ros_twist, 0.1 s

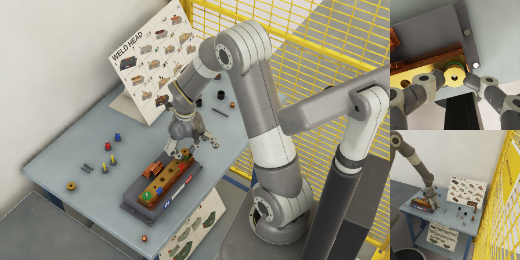R 435 -205 107, 0 0 -100, -49 -87 0, 21, tips 0 -24 175, 30 100 175, 0 20 177, -30 99 175. Camera -69 748 1446, 29 -59 -75, -89 -45 0

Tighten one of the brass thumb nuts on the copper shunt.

twist: {linear: {x: 0.000, y: -0.001, z: 0.000}, angular: {x: 0.09, y: 0.00, z: -1.71}}
gripper: {position: 0.006}
thumb: {thumb_x: 0.000, thumb_y: 0.000, thumb_z: 0.000}
index: {index_x: 0.000, index_y: 0.000, index_z: 0.000}
middle: {middle_x: 0.000, middle_y: 0.000, middle_z: 0.000}
ring: {ring_x: 0.000, ring_y: 0.000, ring_z: 0.000}
